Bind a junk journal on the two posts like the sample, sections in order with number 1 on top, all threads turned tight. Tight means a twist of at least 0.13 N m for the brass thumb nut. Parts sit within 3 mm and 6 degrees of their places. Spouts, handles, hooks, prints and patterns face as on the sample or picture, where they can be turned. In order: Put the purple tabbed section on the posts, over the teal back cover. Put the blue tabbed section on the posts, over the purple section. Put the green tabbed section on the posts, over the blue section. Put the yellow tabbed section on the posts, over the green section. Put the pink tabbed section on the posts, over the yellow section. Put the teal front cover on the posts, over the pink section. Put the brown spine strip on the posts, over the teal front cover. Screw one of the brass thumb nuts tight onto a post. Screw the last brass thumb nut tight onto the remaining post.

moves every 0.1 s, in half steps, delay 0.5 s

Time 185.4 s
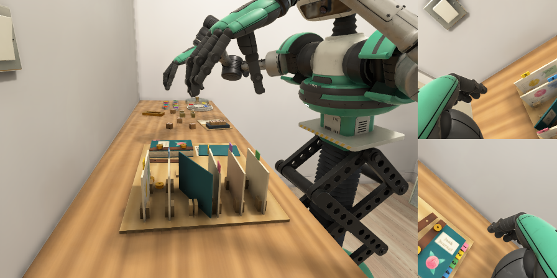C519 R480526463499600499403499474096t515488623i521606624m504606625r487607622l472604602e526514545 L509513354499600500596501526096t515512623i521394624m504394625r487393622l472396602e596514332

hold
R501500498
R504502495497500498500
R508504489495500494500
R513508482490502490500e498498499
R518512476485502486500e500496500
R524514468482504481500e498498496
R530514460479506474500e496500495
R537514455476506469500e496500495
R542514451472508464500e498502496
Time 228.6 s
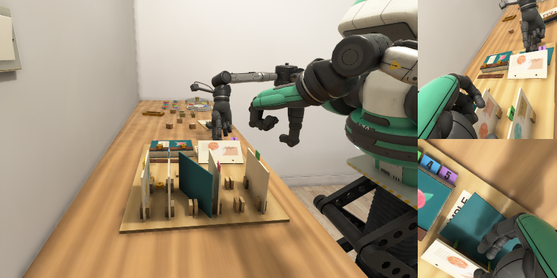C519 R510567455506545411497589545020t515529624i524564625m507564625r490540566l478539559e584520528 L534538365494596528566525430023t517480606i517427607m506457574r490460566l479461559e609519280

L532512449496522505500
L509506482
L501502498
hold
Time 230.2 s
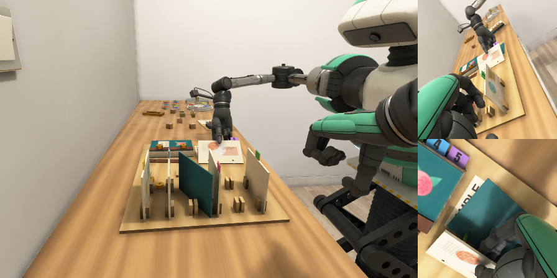C519 R510571447506543410497590543005t515535624i523555626m507555625r490540566l478539559e580521526 L550543336491596525532526409023t517480606i517427607m506457574r490460566l479461559e637517278

R499484504487500500500t502516494m499493496r500500497
R500474510474502501500i498492496m499492496r500500497l501500497
R501470516472504501500r500500497
R500474523472502501500i498492497r500500497l500501498
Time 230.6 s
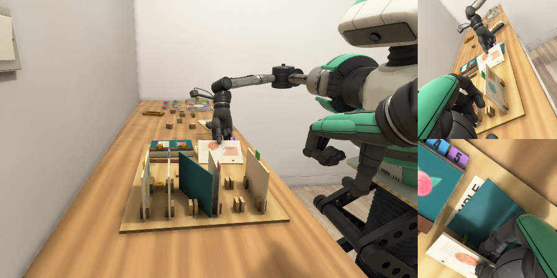C519 R510571447506543410497590543001t515536624i524552626m506553625r490540566l478539559e580521526 L550543336491596525532526409023t517480606i517427607m506457574r490460566l479461559e637517278

R500480530476502502500r500500497l500500498
R501488536482502501500
R500494543487502500500t501515495r500501497l500501498
R500498550488500499500
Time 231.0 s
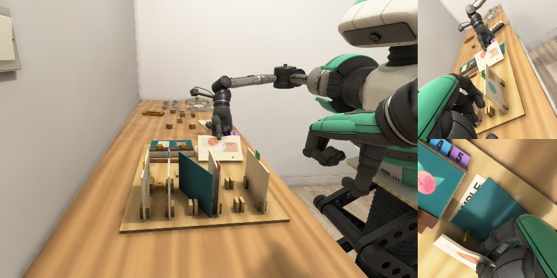C519 R510567448505532405497595532000t515538623i524552625m505552625r490540562l479539556e583521527 L550543336491596525532526409023t517480606i517427607m506457574r490460566l479461559e637517278

R500500553490500500500
R501500548492500501500r499501499l500501499
R501500528494500501500
R500500510
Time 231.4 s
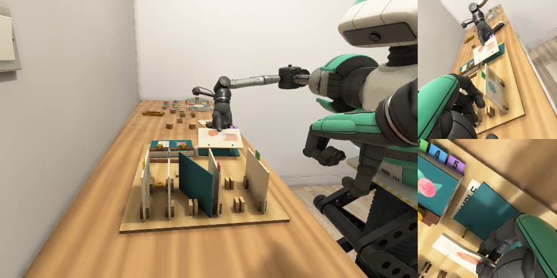C519 R510563455504516401497599516000t515538624i523552625m505552625r490540559l479540553e589522530 L550543336491596525532526409023t517480606i517427607m506457574r490460566l479461559e637517278

Ri498491496r500501499
hold
R501500498
R501508498498502499500
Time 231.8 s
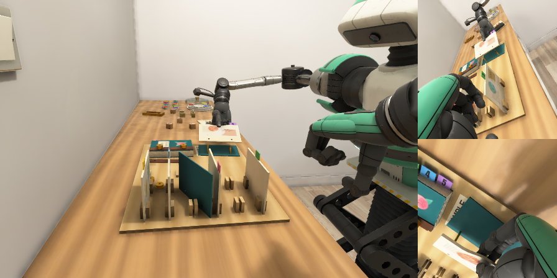C519 R510563465503509401497600509000t515538624i523552625m505552625r490541557l478541552e593522531 L550543336491596525532526409023t517480606i517427607m506457574r490460566l479461559e637517278

R500516497496504499500
R500518497496504499500
R500518497
R500512497
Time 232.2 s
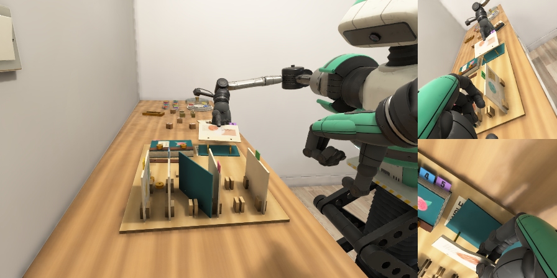C519 R510563465504509400497600509000t515538624i524551625m505552625r490542556l478542551e593522531 L550543336491596525532526409023t517480606i517427607m506457574r490460566l479461559e637517278

R500504497504500501500
R501502498507500500500
R501502498510502500500
R501506498517500501500
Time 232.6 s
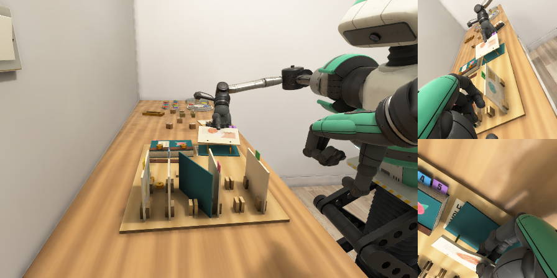C519 R510565465502507400498600507000t515538624i524551625m505552625r490542556l478542551e593522531 L550543336491596525532526409023t517480606i517427607m506457574r490460566l479461559e637517278

R500508497523500500500
R500510497526500499500
R500512497527500501500
R500512497529500502500
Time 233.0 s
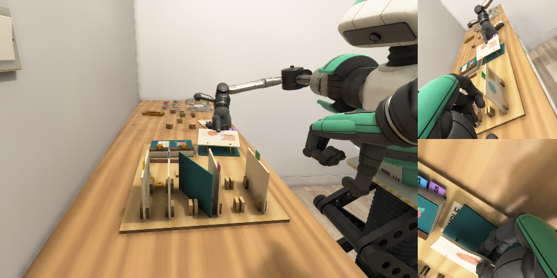C519 R510568464501510401498599510000t515538624i524551625m505552625r490542556l478542551e593522531 L550543336491596525532526409023t517480606i517427607m506457574r490460566l479461559e637517278

R500510497526500502500
R501504498514500501500
R501502498506500499500
hold
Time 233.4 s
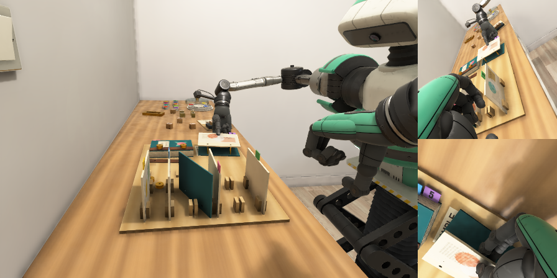C519 R510570464501527404498596527000t515538624i524551625m505552625r490542556l478542551e592522531 L550543336491596525532526409023t517480606i517427607m506457574r490460566l479461559e637517278

hold
R500490503483500499500
R500482503466500499500
R502478504463500499500
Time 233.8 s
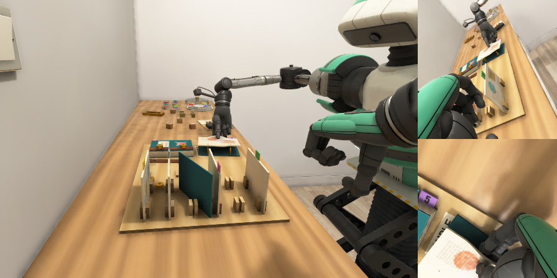C519 R510572464500540409497591540000t515538624i524551625m505552625r490542556l478542551e590522530 L550543336491596525532526409023t517480606i517427607m506457574r490460566l479461559e637517278

R502478504466500499500
R499476504470500500500
R499476504476500499500
R500486503486500499500
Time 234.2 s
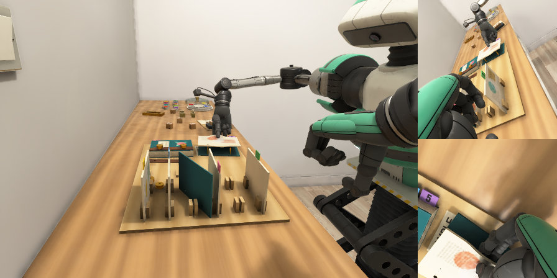C519 R510571464501533406497594533000t515538624i524551625m505552625r490542556l478542551e591522530 L550543336491596525532526409023t517480606i517427607m506457574r490460566l479461559e637517278

hold
hold
R500510500498498499500
R500518500494498498500
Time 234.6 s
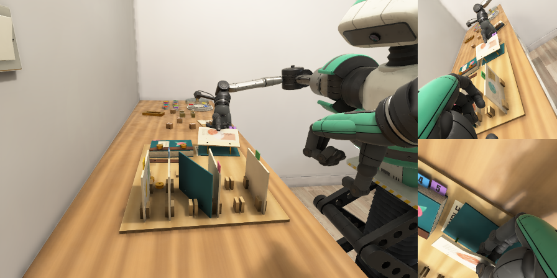C519 R510565464501510400498600510000t515538624i524551625m505552625r490542556l478542551e593522531 L550543336491596525532526409023t517480606i517427607m506457574r490460566l479461559e637517278

R500516500
hold
hold
hold
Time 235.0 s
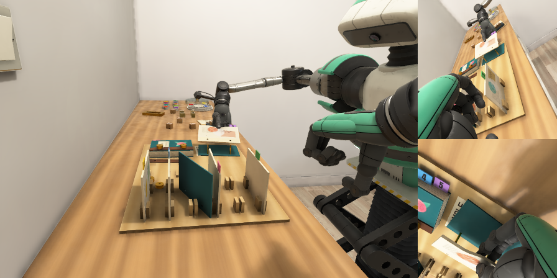C519 R510564465501505400498600505000t515538624i524551625m505552625r490542556l478542551e593522531 L550543336491596525532526409023t517480606i517427607m506457574r490460566l479461559e637517278

hold
R500498500504498498500
R501496498505498496500t501516494i497491496m501493497r500501499
R500498497507500498500
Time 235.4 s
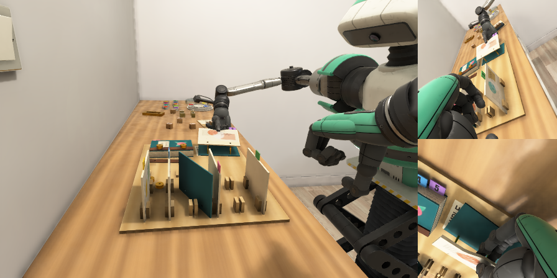C519 R510567465502503400499600503000t515538624i524551625m505552625r490542556l478542551e592523531 L550543336491596525532526409023t517480606i517427607m506457574r490460566l479461559e637517278

R500502497508500499500
R501502498507500500500m499494497
R501504498509500502500
R500506500517500501500
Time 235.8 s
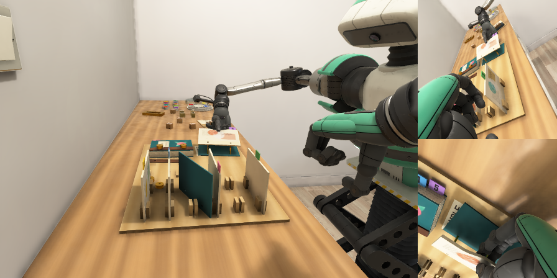C519 R510567465503504400500600504000t515538624i524551625m505552625r490542556l478542551e592523531 L550543336491596525532526409023t517480606i517427607m506457574r490460566l479461559e637517278

R498508499524500501500
R500510497526500502500
R502512497527500501500
R501512498527500501500
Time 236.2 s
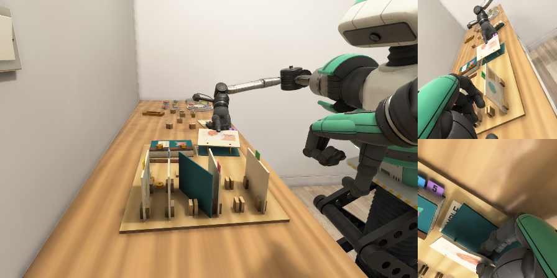C519 R510568464503510401501599510000t515538624i523551625m507552625r490543556l478542551e591523531 L550543336491596525532526409023t517480606i517427607m506457574r490460566l479461559e637517278

R500510497524500501500
R500506497514500501500
hold
hold
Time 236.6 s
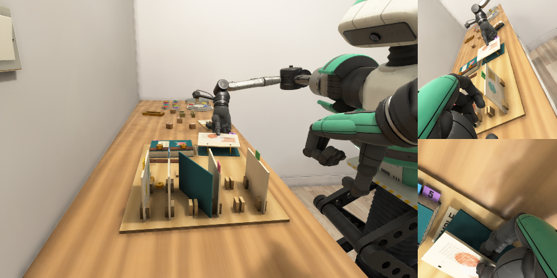C519 R510570464502527404500596527000t515538624i523551625m507552625r490543556l478542551e591522530 L550543336491596525532526409023t517480606i517427607m506457574r490460566l479461559e637517278

Ri499492497
hold
hold
R500496503
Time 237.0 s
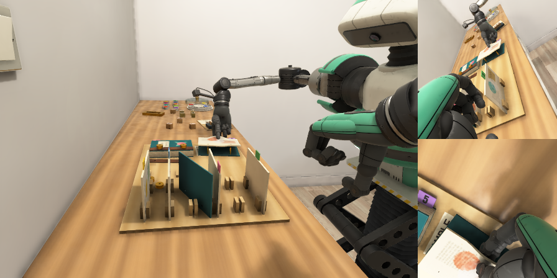C519 R510573464502540408499592540000t515538624i523551625m507552625r490543556l478542551e589522530 L550543336491596525532526409023t517480606i517427607m506457574r490460566l479461559e637517278

R502494507
R502494507
R501496506
R499498504
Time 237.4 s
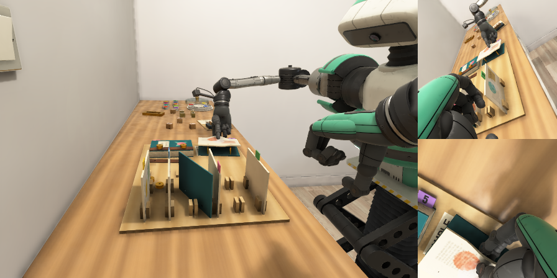C519 R510573464502540409499591540000t515538624i524551625m507552625r490543556l478542551e589522530 L550543336491596525532526409023t517480606i517427607m506457574r490460566l479461559e637517278

hold
hold
hold
R500498500507500500500t502515494m499493496
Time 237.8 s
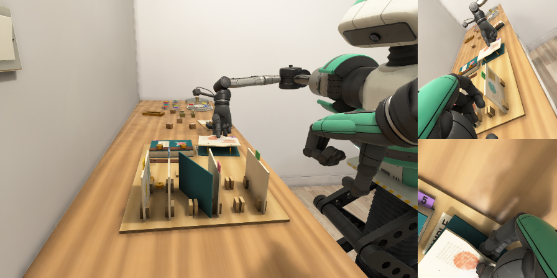C519 R510572465502540409499592540000t515538624i524551625m507552625r490543556l478542551e590522530 L550543336491596525532526409023t517480606i517427607m506457574r490460566l479461559e637517278

R500496500513500500500
R501494498514500501500
R501494498514500501500
R500494497514500501500
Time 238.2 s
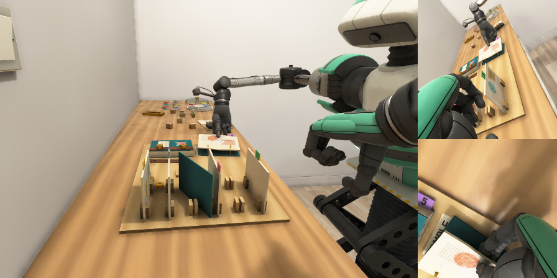C519 R510572465502540409499592540000t515538624i524551625m507552625r490543556l478542551e590522530 L550543336491596525532526409023t517480606i517427607m506457574r490460566l479461559e637517278

R498494499513500500500
hold
R500498500503500500500
hold
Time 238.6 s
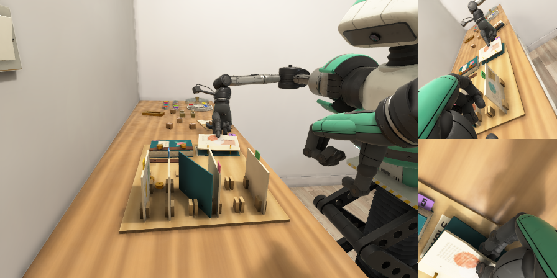C519 R510571465502547412499588547000t515538624i524551625m507552625r490543556l478542551e589522530 L550543336491596525532526409023t517480606i517427607m506457574r490460566l479461559e637517278

hold
R501506498
R501510498502498501500
R500512497
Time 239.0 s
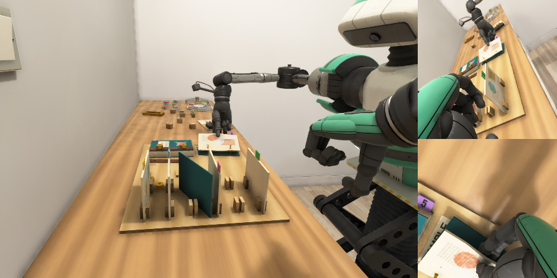C519 R510571465502554416499584554000t515538624i524551625m507552625r490543556l478542551e587521529 L550543336491596525532526409023t517480606i517427607m506457574r490460566l479461559e637517278

R500510497503500500500
R500506500
hold
Rt503515494i497491496
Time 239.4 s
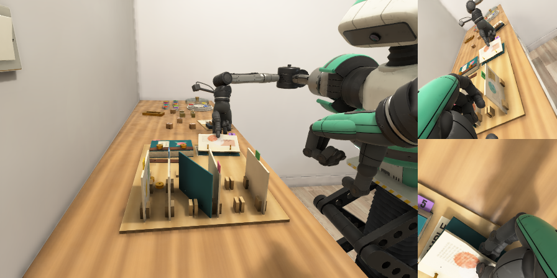C519 R510572465502555416499584555000t515538624i524551625m507552625r490543556l478542551e587522529 L550543336491596525532526409023t517480606i517427607m506457574r490460566l479461559e637517278

hold
Rt502512496i498493497m499494497
R500500507503500500500t501504499i500498499m500498499
R501500516507498500500t500499500i501500500m500501500
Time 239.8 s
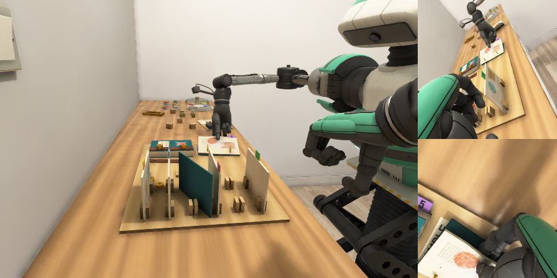C519 R510573465502556417498583556000t515538623i524551625m507552625r490543556l478542551e586522529 L550543336491596525532526409023t517480606i517427607m506457574r490460566l479461559e637517278

R499498522509498502500t500499500i501501500m500502500
R499496524512498501500t500499500i500502500m500502500
R498490529516496502500t500498500i500503500m500502500
R498480529516492505500t500494500i500507500m500507500r500499501l500499501
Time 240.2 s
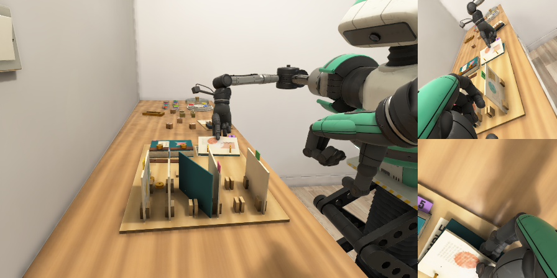C519 R510573465502556417498583556000t515538623i523552625m507552625r490543556l478542551e586522529 L550543336491596525532526409023t517480606i517427607m506457574r490460566l479461559e637517278

R499468522517484508500t500493500i500510500m500509500r500499502l500499504
R499456512514476511500t500495500r500498506l500499503
R500446500513472512500t500499500r500499504l501499505
R501442496512470514500l501499504
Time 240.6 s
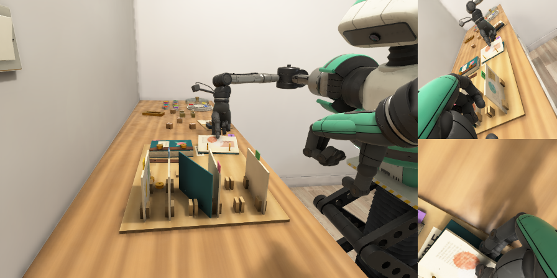C519 R510573470503563422497578563004t515536624i524554625m507555625r490543556l478542551e587522529 L550543336491596525532526409023t517480606i517427607m506457574r490460566l479461559e637517278

R499440492512468514500r500498503l501499504
R498440489512468514500r500498503l500500502
R496444482512468514500r500499503e486486495
R493452470512468514500l500500501e477482490
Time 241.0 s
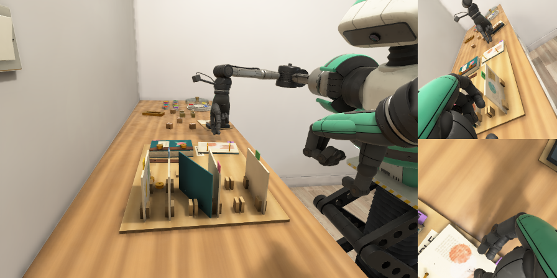C519 R509566475508572431483569570019t515529624i524564625m507563625r490541560l478540554e587520529 L550543336491596525532526409023t517480606i517427607m506457574r490460566l479461559e637517278

R483466447512470514500r500501501
R474478425510472513500r500501501
R468484410510472513500r500501501
R467490402510472513500
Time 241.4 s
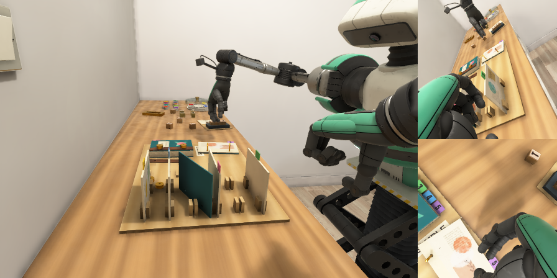C519 R509555473515578439462561570019t515530624i524564625m507564625r490539563l479539559e585519528 L550543336491596525532526409023t517480606i517427607m506457574r490460566l479461559e637517278

R465492398510472513500
R465492398509472514500e436484442
R465492398508472513500e440478434
R466492399509472512500 L500500500
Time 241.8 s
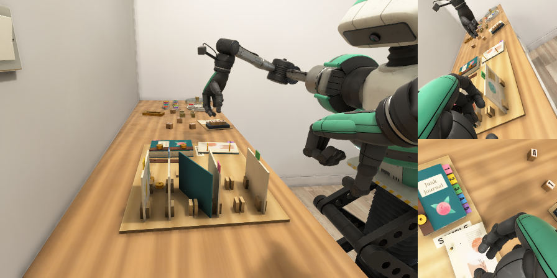C519 R505546460519586452439548562019t515530624i524564625m507564625r490540565l478539560e576515524 L550543336491596525532526409023t517480606i517427607m506457574r490460566l479461559e637517278

R466494399509474514500
R466494399509474514500
R465492401509472514500
R465492401509472514500e466482416
